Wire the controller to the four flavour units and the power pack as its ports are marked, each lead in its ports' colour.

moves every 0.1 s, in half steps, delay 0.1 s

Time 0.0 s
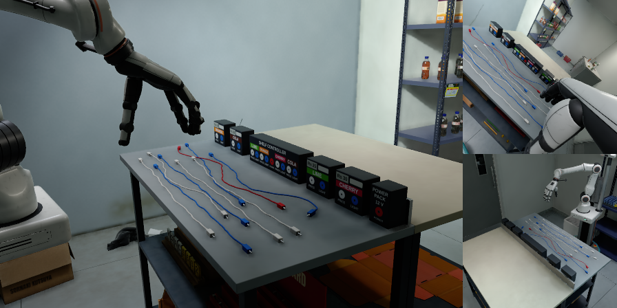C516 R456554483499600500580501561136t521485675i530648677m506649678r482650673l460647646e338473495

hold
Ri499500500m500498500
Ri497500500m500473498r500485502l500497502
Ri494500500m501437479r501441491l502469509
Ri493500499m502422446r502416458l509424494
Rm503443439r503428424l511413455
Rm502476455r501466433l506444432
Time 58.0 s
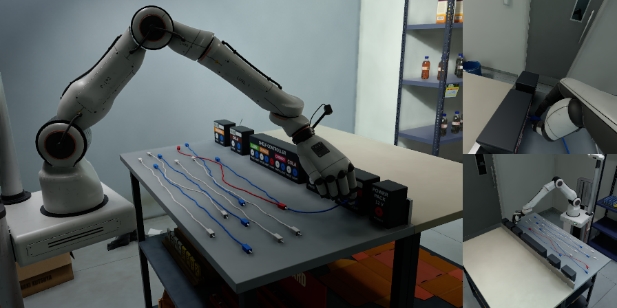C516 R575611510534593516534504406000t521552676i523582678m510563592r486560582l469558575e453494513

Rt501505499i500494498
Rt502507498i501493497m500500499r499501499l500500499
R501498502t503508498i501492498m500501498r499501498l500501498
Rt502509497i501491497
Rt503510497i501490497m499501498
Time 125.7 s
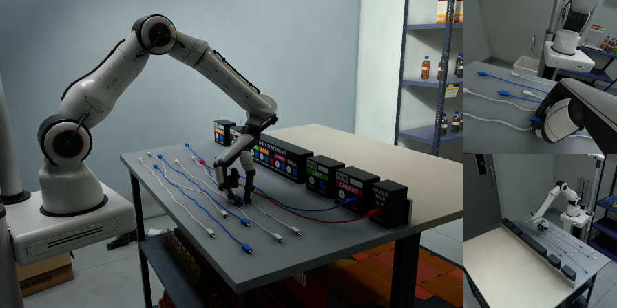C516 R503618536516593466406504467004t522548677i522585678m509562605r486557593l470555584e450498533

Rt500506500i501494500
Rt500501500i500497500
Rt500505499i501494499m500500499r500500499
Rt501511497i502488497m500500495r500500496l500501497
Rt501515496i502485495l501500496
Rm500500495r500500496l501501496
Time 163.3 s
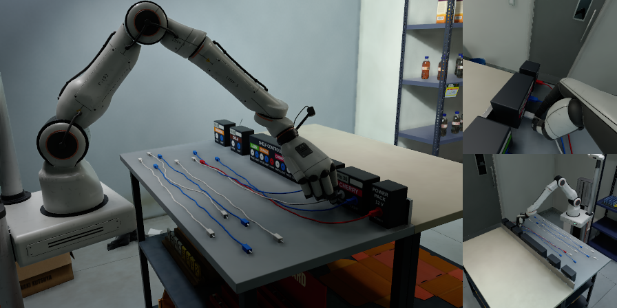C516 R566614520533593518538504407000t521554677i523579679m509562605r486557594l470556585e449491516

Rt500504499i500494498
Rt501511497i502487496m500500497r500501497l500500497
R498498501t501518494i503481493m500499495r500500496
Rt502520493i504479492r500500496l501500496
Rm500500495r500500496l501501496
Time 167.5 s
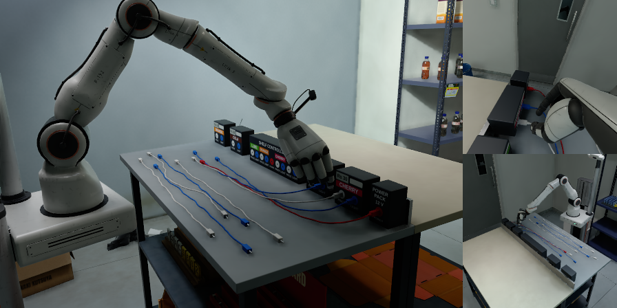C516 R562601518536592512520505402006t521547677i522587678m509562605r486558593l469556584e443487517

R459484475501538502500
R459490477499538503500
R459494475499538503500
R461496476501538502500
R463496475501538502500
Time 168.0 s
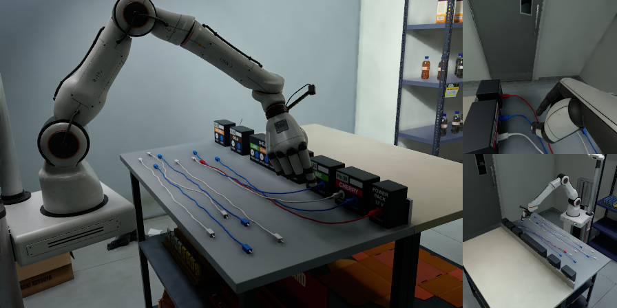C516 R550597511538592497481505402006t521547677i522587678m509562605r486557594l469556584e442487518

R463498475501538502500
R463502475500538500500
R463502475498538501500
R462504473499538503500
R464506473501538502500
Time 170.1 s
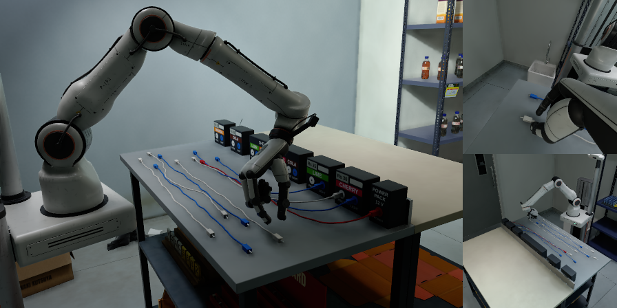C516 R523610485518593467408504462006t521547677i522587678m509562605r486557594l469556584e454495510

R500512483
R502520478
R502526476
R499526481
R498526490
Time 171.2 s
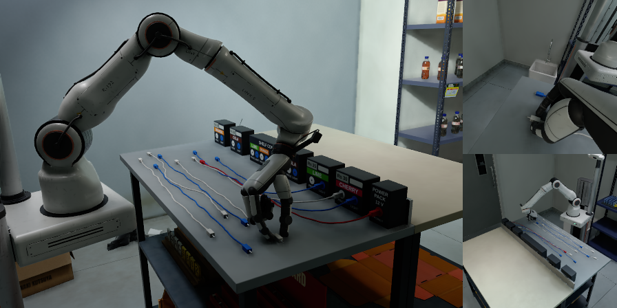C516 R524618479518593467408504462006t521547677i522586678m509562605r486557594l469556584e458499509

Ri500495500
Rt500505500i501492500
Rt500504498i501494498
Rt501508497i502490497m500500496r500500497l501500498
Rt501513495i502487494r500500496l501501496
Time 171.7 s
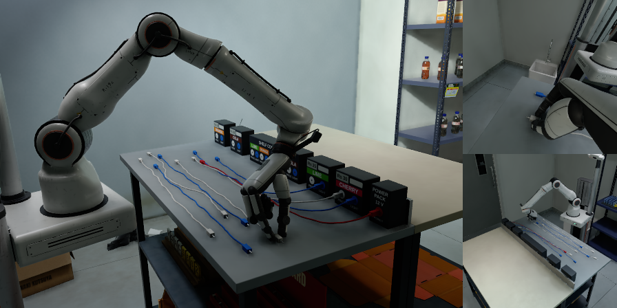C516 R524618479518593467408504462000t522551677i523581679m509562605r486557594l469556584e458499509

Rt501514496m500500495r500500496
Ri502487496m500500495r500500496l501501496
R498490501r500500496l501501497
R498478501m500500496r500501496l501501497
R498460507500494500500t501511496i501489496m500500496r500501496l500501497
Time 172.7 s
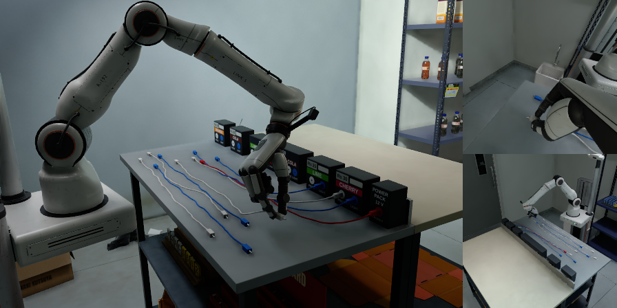C516 R526603487524593472417505444000t522552677i523581679m509563592r486558582l469559574e447489513

R506474557500462500500t502513496i502488496m500501498l500500499
R508480555500462500500t501514496i502487496r500502498
R508486555500464500500
R508490555500464500500
R508494555500462500500t502514496
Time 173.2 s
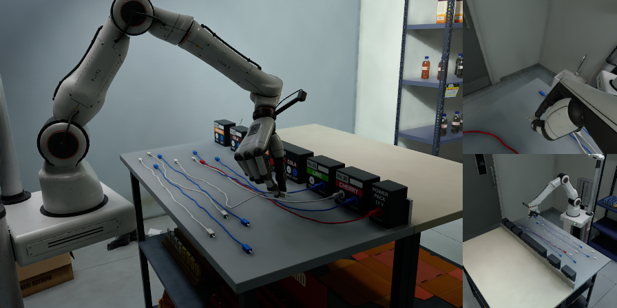C516 R528598502532593480439504421000t521552677i523581679m509564589r486561579l469559572e440485517

R509496552502462499500
R509498552502462499500
R511498552500462500500
R511502553500462500500t502512496i502489496
R511504552501462497500t502513496i502488496
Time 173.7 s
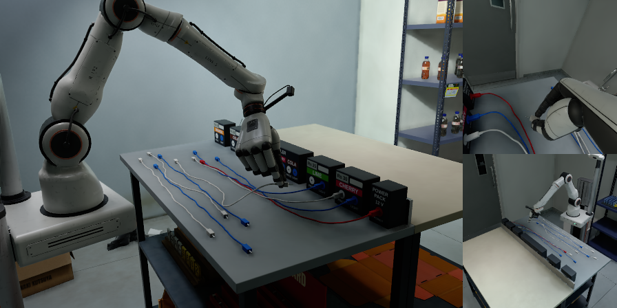C516 R532598518536593493472504404000t521552677i523581679m509564589r486561579l469559572e434482520

R513506551501462497500i502487496
R514508555502462499500
R518512555500462500500
R521514556500462500500
R525522557502462499500
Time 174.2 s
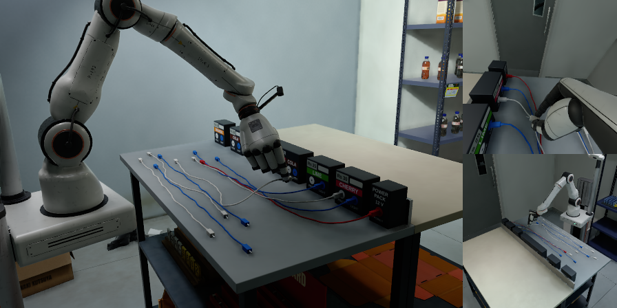C516 R536600533537593506507504400000t522552677i523581679m509564589r486561579l469559572e431482522

R528528553502464499500
R529532545502472499500
R528532534501478497500
R523526521501488497500
R517520511
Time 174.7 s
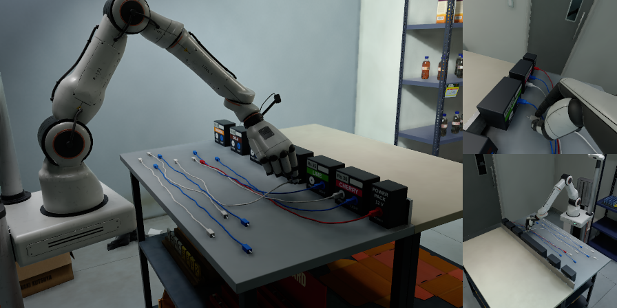C516 R544610548533593517537504407000t522552677i523581679m509564589r486561579l469559572e437486526

Rt502512496i502489496
R502502499t501508498i501493498
Rt501506498i501494498m500499501r500500501l501500501
Rm500499502r500499502
R499498498t501507498l501499502
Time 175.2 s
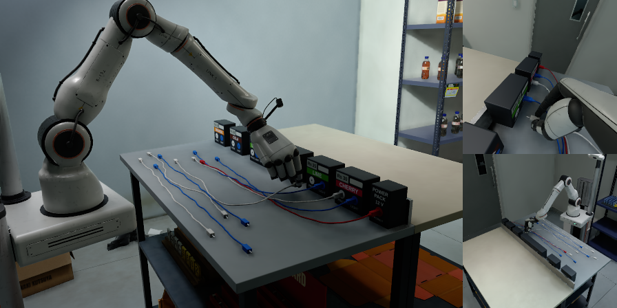C516 R546612549533593518538504407000t522552677i523581679m509564590r486561580l469559573e439487527

R507496502m500500502
R515496507
R520496508
R520496508500502500500
R515496507
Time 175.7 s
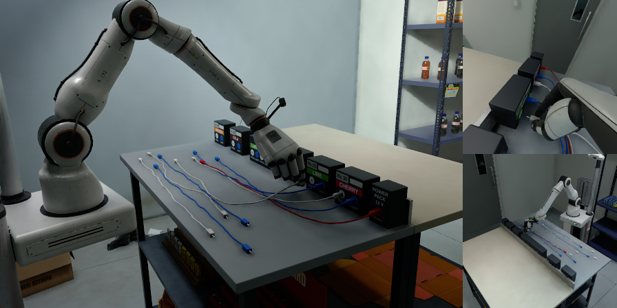C516 R549611551533593517537504407000t522552677i523581679m509563592r486560582l469558574e440489528

R510498505
R507498502
R505498502
R503498503
R503498501
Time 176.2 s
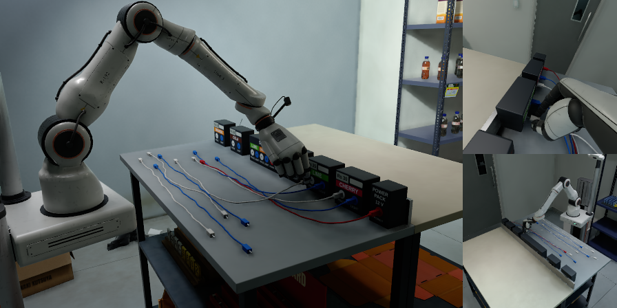C516 R553611552533593517537504407000t522552677i523581679m509563592r486560582l469558574e443491529

hold
hold
R500498500t502508498i501492498
Rt502510497i501491497m500500499l500501499
Rt503512496i502488496r499501499
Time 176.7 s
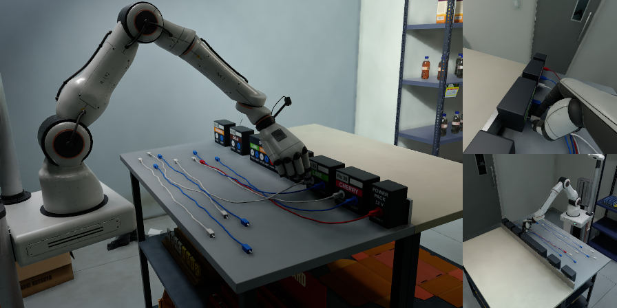C516 R553611552533593517537504407000t521552677i523582679m509563592r486560582l469558574e443491529

Rt503517494i503483494m500500498
R501500502t503520493i503481493r500501498
R503500503l501500499
R506500504m500500499
R506500504
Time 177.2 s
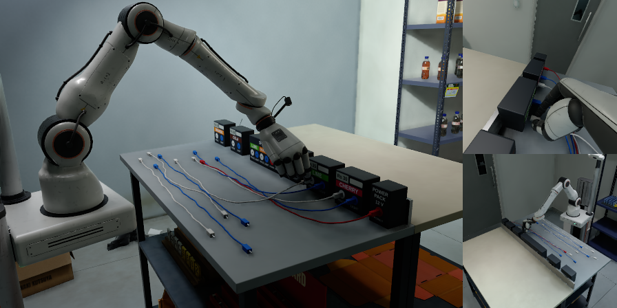C516 R553611553533593517536504407000t521553676i523581679m510563590r486561580l469559573e443491529

R507502506
R507502506
R509500507
R509500507
R509500507
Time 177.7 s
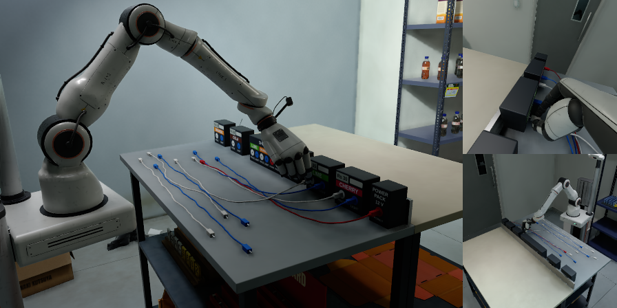C516 R554612553533593517536504407000t521553676i522581679m510564590r486561580l469559572e444492530

hold
Rt505518494
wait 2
R503498501t503509498i502490497
R497498497t499500500i500499500
Rt500499500i500501500
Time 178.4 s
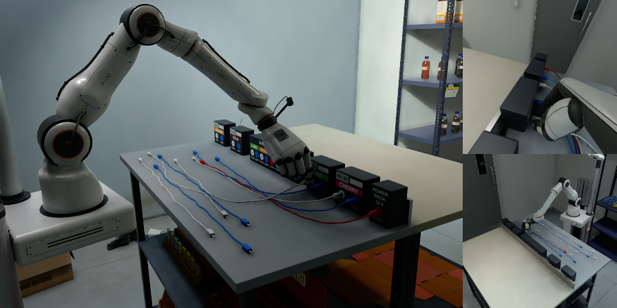C516 R554611553533593517536504407000t521553676i523582679m510564590r486561580l469559572e444492530

R497500499t499499500i499502500
R490500495t500499499i500502499
R484502491t500498500i500503500
R481502490500498500500t500497500
R482502492t500498500
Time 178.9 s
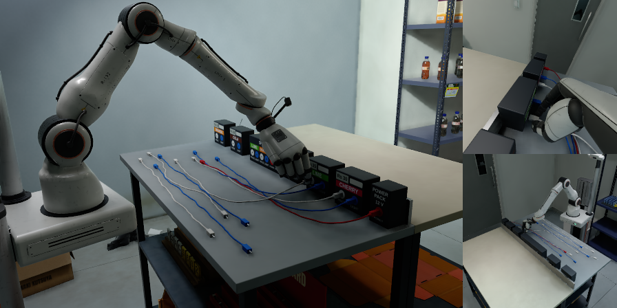C516 R552612552533593517537504407003t520550676i522585679m510564590r486561580l469559572e442490529

R486506492m500500503r500497504l501498503
R492512495t501500500i500500499m499498510r500496505l501496505
R495510498t501499500m499500508r500497509l501498507
R497502499m500500504r500499506l500499504
Rm500500503l500500503
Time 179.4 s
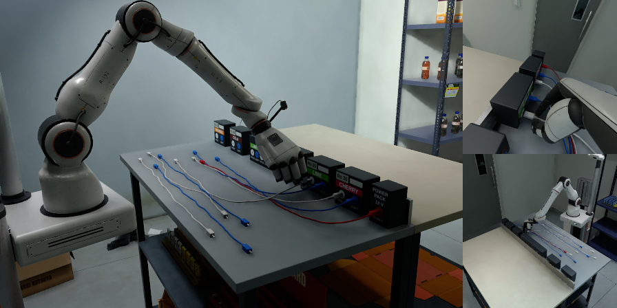C516 R550614551533593518538504407005t521548676i523586678m509562598r486557587l470556578e442490529

Rm500500503r500500503l500500502
Rt501501500i500498500m499499508r500500505l501499505
Rt501504500i500496500
Rm500500504l501500503
Ri500496500
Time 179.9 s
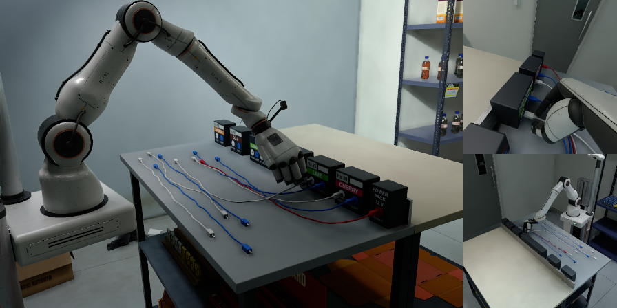C516 R550614551533593517537504407001t522550676i523583678m509561605r486557593l470555584e442490529

Rt500503500i500496500
Ri500496500
Rt499503500i500496500
Rt500503500i501495500
Rt500503501i500501500
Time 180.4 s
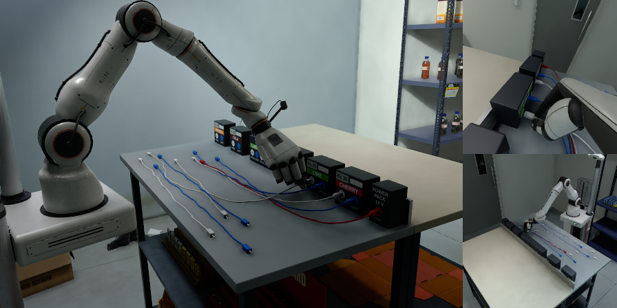C516 R550614551533593517537504407000t522554676i523579678m509562605r486557594l470556585e442490529

Rt500502500i501496499
Rt501510497i502488496m500500497r500500497l500500498
Rt501516494i503481494m500499495r500500496l501500496
Rt502519493i504479492r500500496
Rm500500495r500500496l501501496
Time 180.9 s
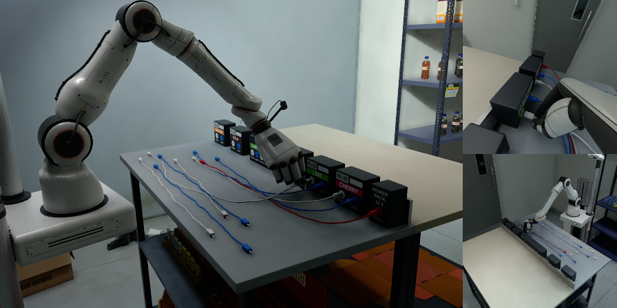C516 R550614551533593517537504407000t522555677i523577678m509562602r486557591l470556582e442490529

Rm500500495r500500496l501501496
Rr499500496
Rm500500496r499501496l500501497
Rm500500496r500501496l500501497
R503496501
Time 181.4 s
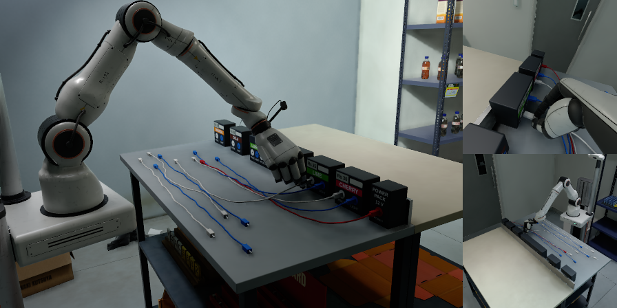C516 R550614551533593517537504407000t523556676i525576678m509562595r486557585l470557576e442490529

R503494501m500501496r500501496l500501497
R505492502
R508492505
R510492509m500502498r499502499l500501499
R512492510
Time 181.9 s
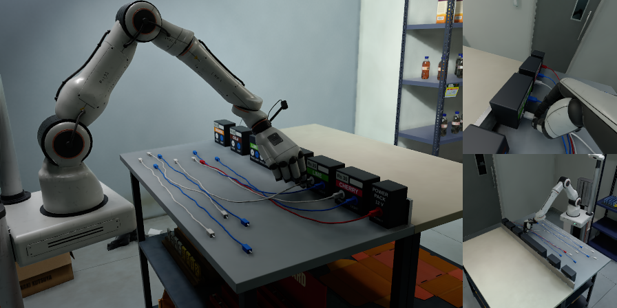C516 R550614551533593517537504407000t521556676i525577679m509563591r486558580l469558573e442490529

R513492512
R516492513r500502499
R514490516
R514490516
R516492515
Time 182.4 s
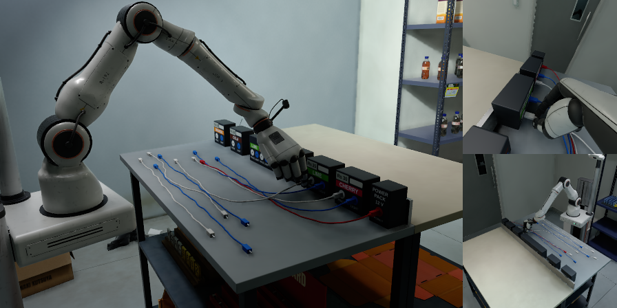C516 R551613552533593517536504407000t520557676i525578679m509564589r486561579l469559572e443491530

R517494511
R516494509
R519496510
R518496515
R517494517
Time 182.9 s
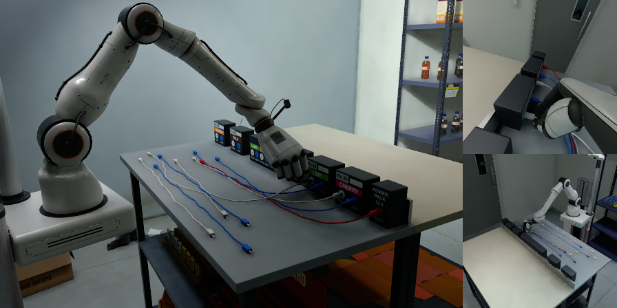C516 R552613552532593516536504407000t520557676i524578679m509564589r486561579l469559572e443491530

hold
R518492515
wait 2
R507496506t503514495i502481493m500499501r500500501l500500501
R497496499t503504498i501492496m500498506r500499502l501499502
R497498497t502493500i499504499m500498512r500498507l501498506
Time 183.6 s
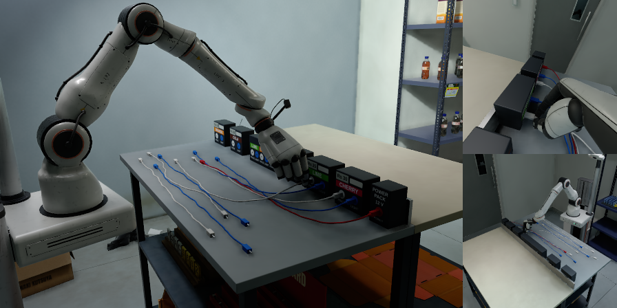C516 R552613552533593517537504407000t520557676i524578679m509564590r486561580l469559573e443491529

Rt501490501i498508500m500499513r500497508l501497507
Rt501489501i498509500
R498494501t500494501i498507500m500499505r500500503
R507486506i499502500m500500503r500500503l500500502
R512476510l501500502
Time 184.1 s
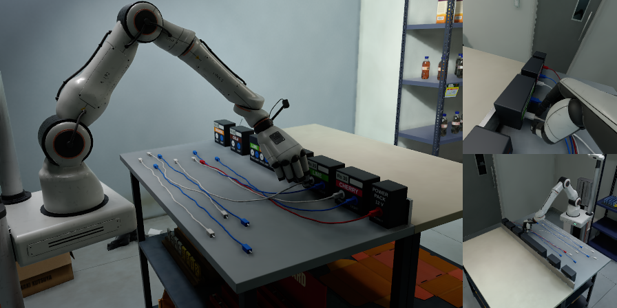C516 R552613552533593517537504407007t521546677i522586678m509562604r486558588l469556580e442490529

R500466504t500501500r500500503l501500502
R480460492i500499500r500500503l501500502
R465450481l500500502
R452448473r500499502
R444448470l500499501
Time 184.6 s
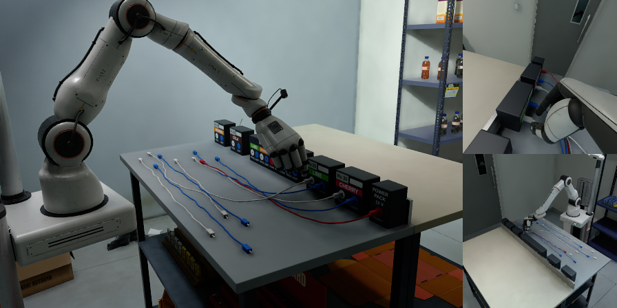C516 R548602551533593518538504407006t521546677i522586678m509562606r486558593l470556584e434484525

R442452470
R447460473
R455470476
R465480481
R475486486
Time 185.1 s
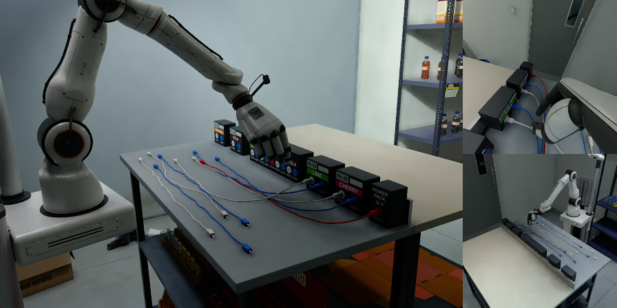C516 R534591544534592518538504407006t521546677i522586678m509562606r486557594l469555584e420476517

R488492492
R497496497
hold
hold
hold
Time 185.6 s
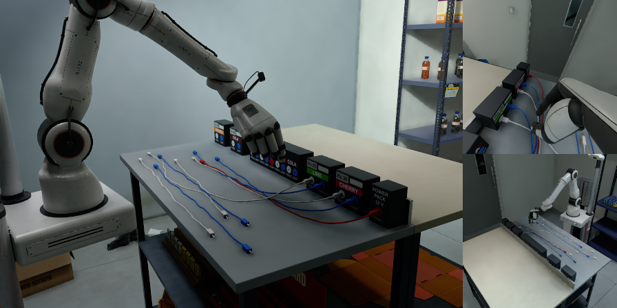C516 R532590543533593517537504407006t521546677i522586678m509562606r486557594l469555584e419475516

hold
B500502500
B500507500
B500515500
B501523500
R496498501 B501531499
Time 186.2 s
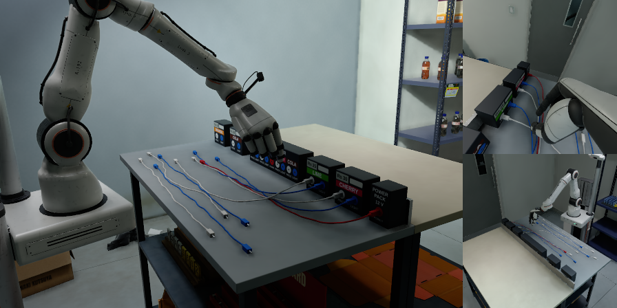C516 R530590546533593518538504407006t521546677i522586678m509562606r486557594l469555584e415475521

B502539499
B502545499
B502551500
B502556500
B502561499
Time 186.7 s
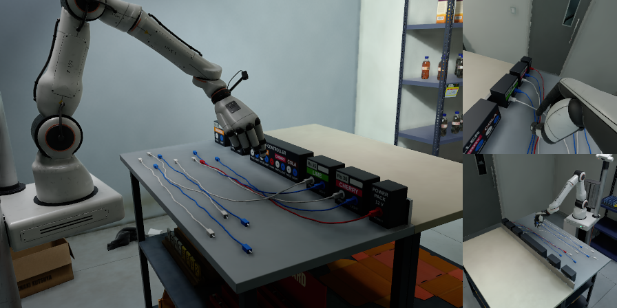C516 R518590563533593518537504407006t521546677i522586678m509562606r486557594l469555584e404475536

B502565499
B502567499
B502568499
B503569499
B503570499
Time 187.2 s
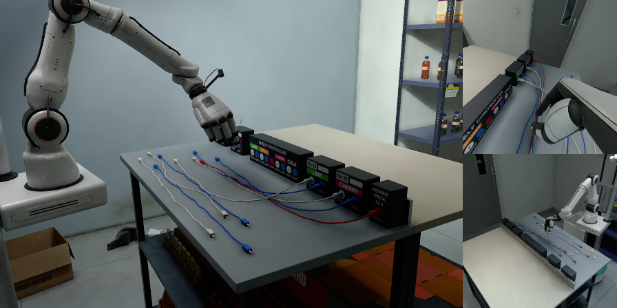C516 R495590595533593517537504407006t521546677i522586678m509562606r486557594l469555584e379475572

B503569499
B502567499
B502566499
B502563499
B502558499
